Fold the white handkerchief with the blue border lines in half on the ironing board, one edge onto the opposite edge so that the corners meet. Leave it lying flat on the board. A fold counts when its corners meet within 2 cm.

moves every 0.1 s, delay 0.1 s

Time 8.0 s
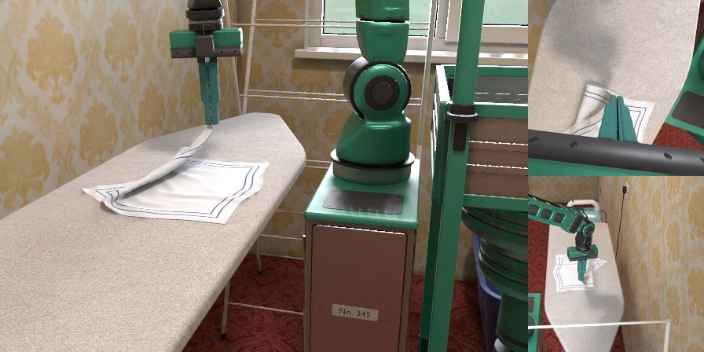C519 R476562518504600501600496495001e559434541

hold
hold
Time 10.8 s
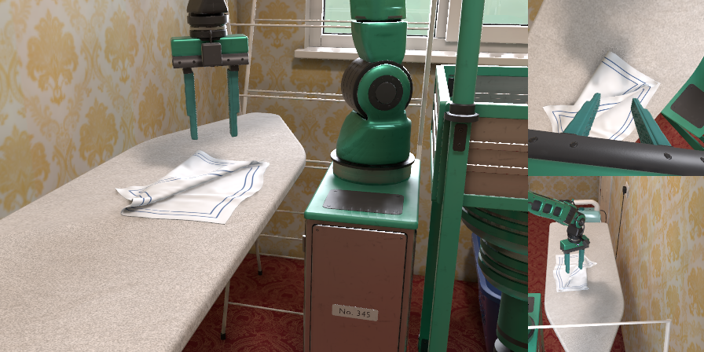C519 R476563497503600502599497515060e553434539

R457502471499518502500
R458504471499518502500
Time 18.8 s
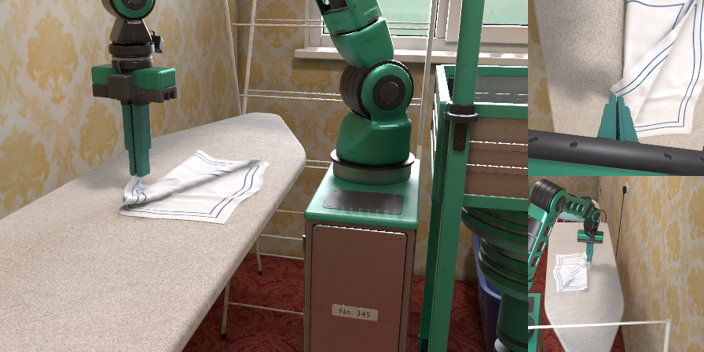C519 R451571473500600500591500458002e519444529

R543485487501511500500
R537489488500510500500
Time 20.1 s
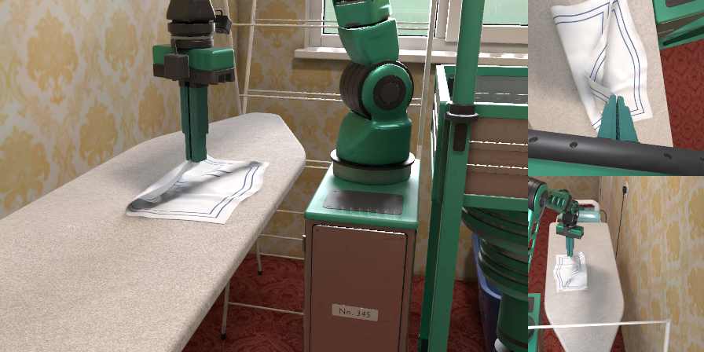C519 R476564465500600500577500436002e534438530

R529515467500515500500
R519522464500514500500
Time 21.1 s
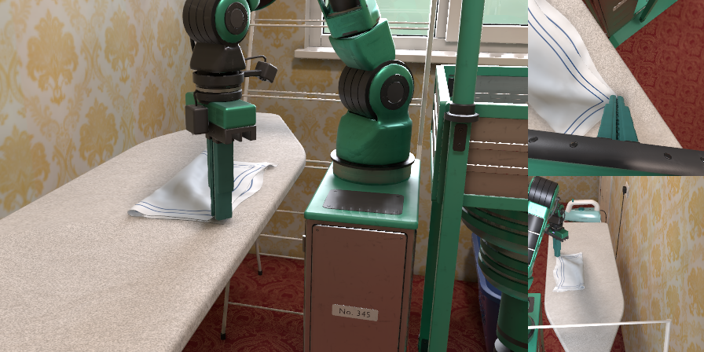C519 R485579443500600501550501413007e519447516

hold
hold
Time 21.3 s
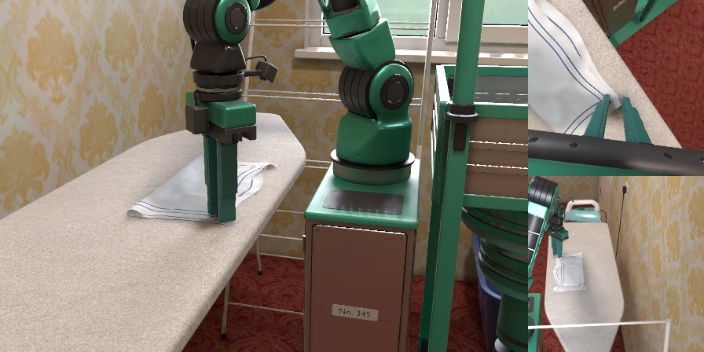C519 R485579443500600501550500414025e519446516

hold
R505487495500501500500
R509474492500503500540
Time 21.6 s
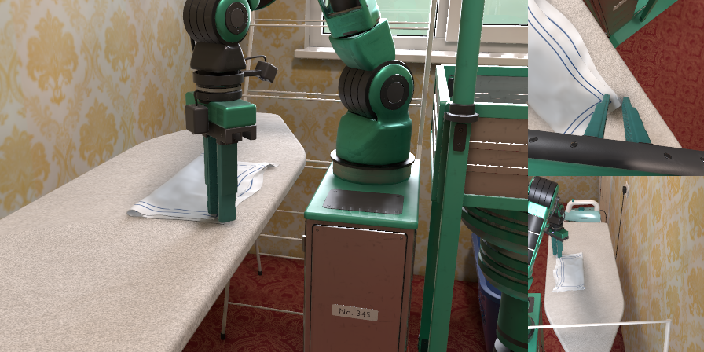C519 R485579443500600501550500413025e519446516

R509464497500509501540
R506461508500515500540
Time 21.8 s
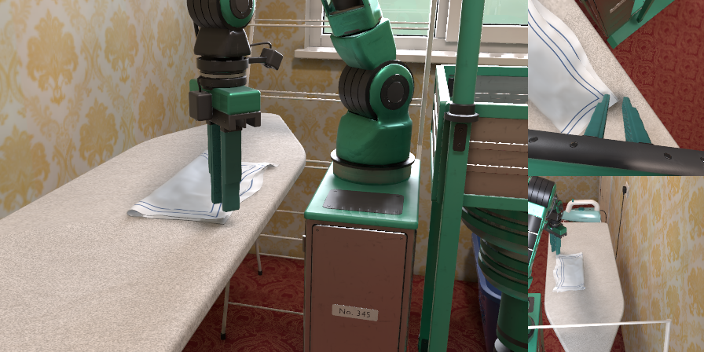C519 R487572441500600500548500412025e521445517

R503462519500519500540
R501466526500520500540
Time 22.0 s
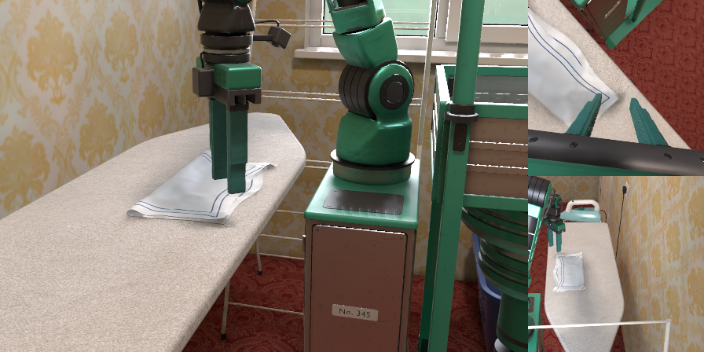C519 R488564443500600500537500407065e526442520

R501471532500520500540
R500475535500519500534
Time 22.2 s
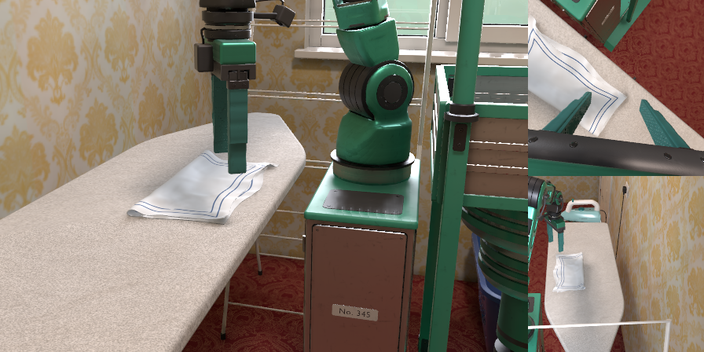C519 R488558449499600500523500403105e532439526

R500478538501520499500
R498481537500519499500
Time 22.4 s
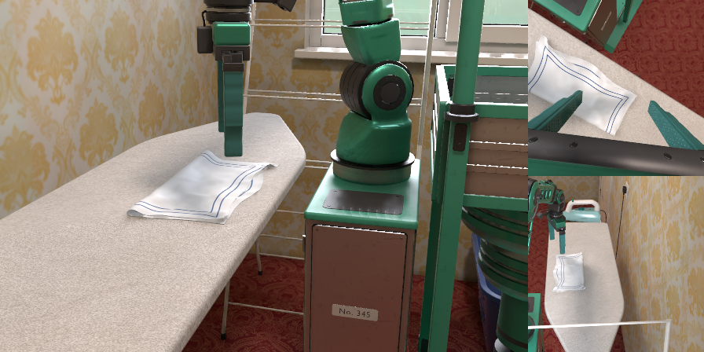C519 R488553457499600500509500400128e540437531

R498484540500519500500
R499486539500519500500
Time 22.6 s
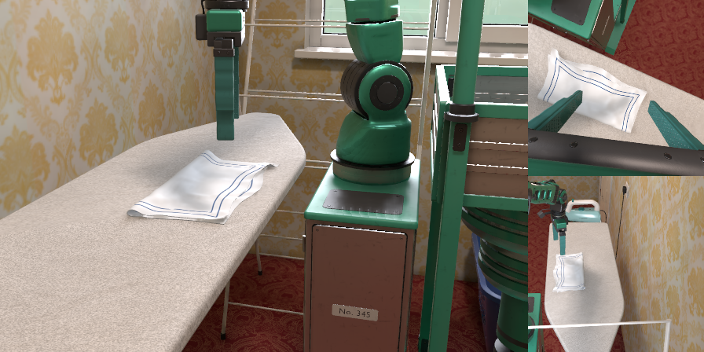C519 R487549465500600500495500400128e547435535

R500489536501517500500
R500492529500513500500
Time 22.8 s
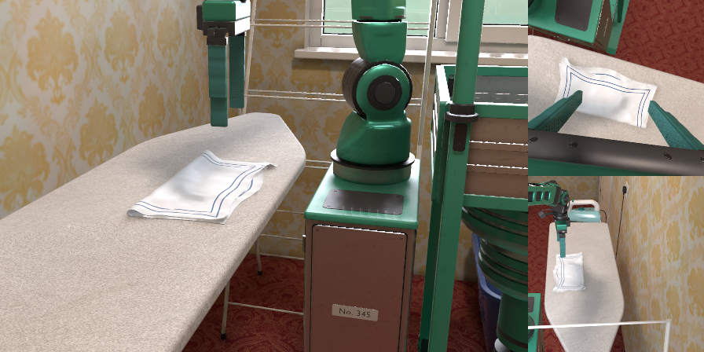C519 R487547473500600500482500402128e556434537

R500495517500508500500
hold
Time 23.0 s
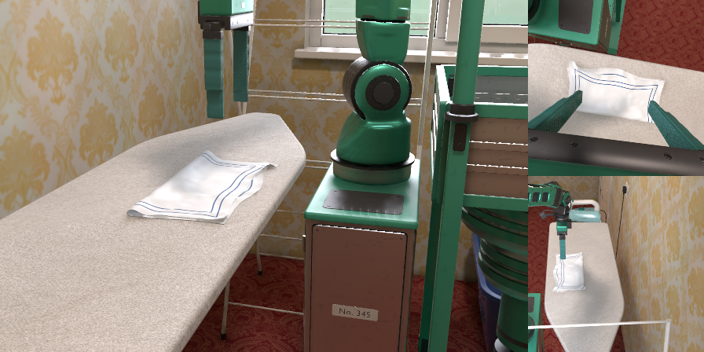C519 R486546478499600500474499404128e562434538

hold
hold
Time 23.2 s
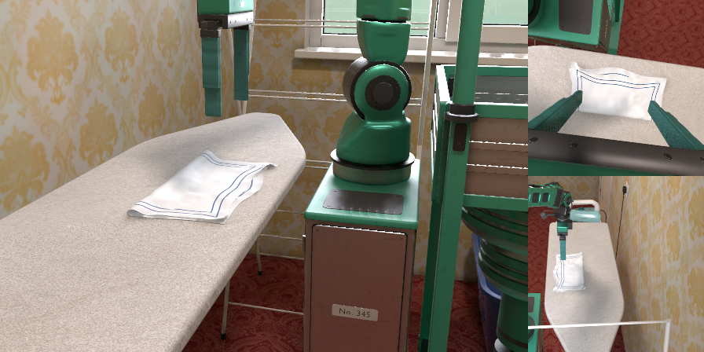C519 R486546479500600500472500404128e563434538

hold
hold
hold
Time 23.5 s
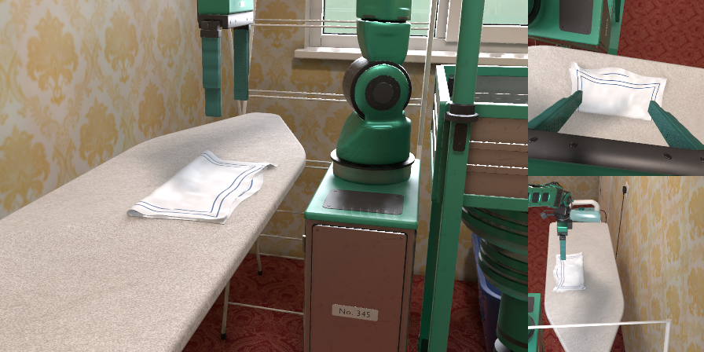C519 R486546479500600500472500404128e562434538

R501500499
hold
hold
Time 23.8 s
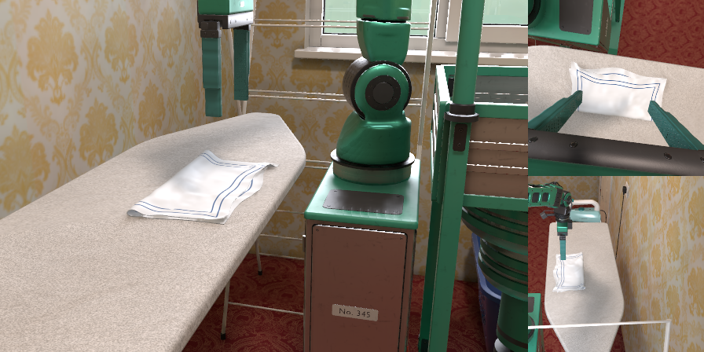C519 R486546479500600500472500404128e562434538

hold
R505506510500500500460
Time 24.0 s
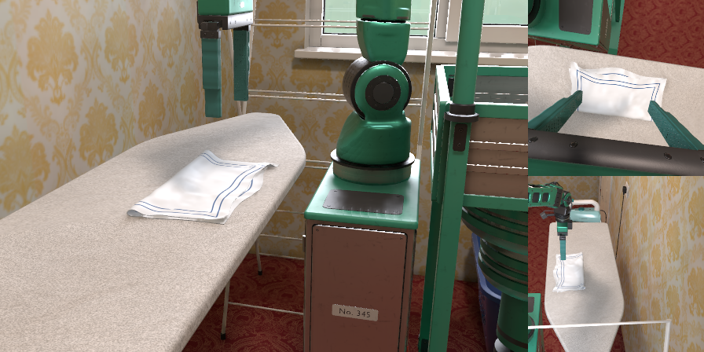C519 R486546479500600500472500404128e562434538

R509514521500500500460
R512519528500500500460
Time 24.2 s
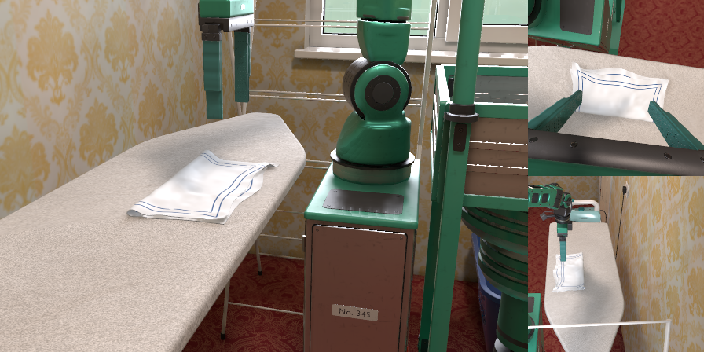C519 R487548481500600500472500404123e563434538

R512521528500500500460
R512523527500500500460
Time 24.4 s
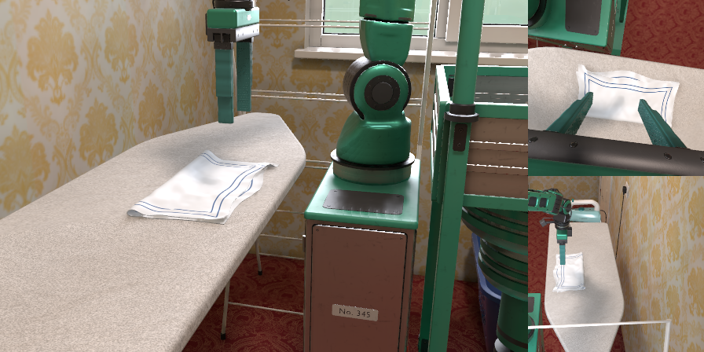C519 R489552487500600500473500404088e567434538

R511525525500500500460
R509527521501500500460
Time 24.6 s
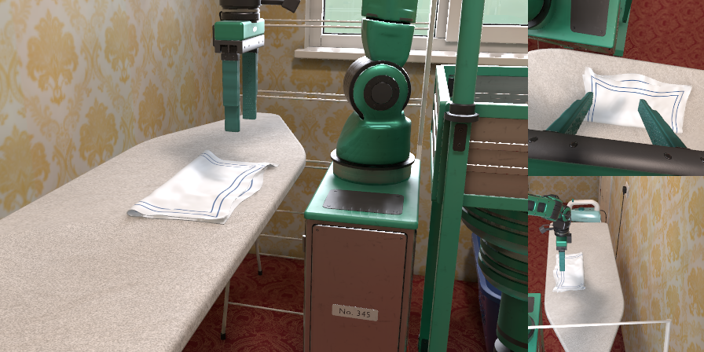C519 R492557493500600500473500404088e570434538

R508530518501500500460
R507533515500500500466
